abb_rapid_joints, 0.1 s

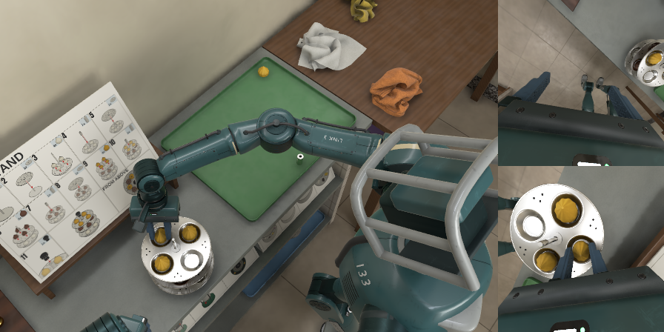R joints 93 3 -105 43 116 -76 -71, 593 -7 143, -6 24 -97, 96 29 1, 30. L joints 112 52 -97 86 103 -101 35, 495 308 303, 0 0 -100, 0 -100 0, 110. Torso joints 398. Base. Camera 232 401 1292, 15 -49 -86, -96 -28 -1
T_ROB_R: MoveAbsJ [92.5,3.3,-104.5,43.2,115.7,-76.4,-71.0], vmax, fine, tool0;
T_ROB_R: g_MoveTo 29.7;
T_ROB_L: MoveAbsJ [112.0,51.8,-96.9,86.4,102.9,-101.2,35.1], vmax, fine, tool0;
T_ROB_L: g_MoveTo 110.0;
Set_torso [398.1];
Set_base [0.0,0.0,0.0];

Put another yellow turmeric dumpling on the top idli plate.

T_ROB_R: MoveAbsJ [92.7,3.5,-104.5,43.7,115.7,-76.3,-70.6], vmax, fine, tool0;
T_ROB_R: g_MoveTo 43.7;
